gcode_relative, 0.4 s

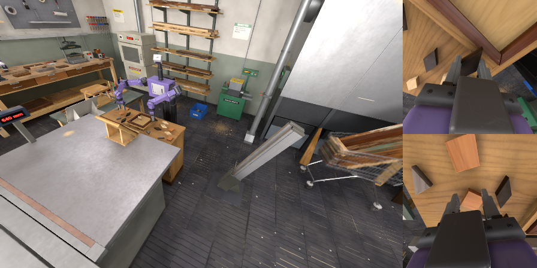R 458 -347 61, 0 0 -100, -24 97 0, 49. L 468 150 79, 0 1 -100, -86 -51 0, 37. Base. Camera 1637 1173 1115, -73 -24 -64, -39 92 10

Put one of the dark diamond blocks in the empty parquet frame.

T1 G91 G1 X-7.1 Y-74.6 Z-2.2 A0.1 B0.1 C-19.0 S49.2
T2 G91 G1 X29.0 Y-92.9 Z-0.2 A0.1 B-0.1 C6.6 S27.5
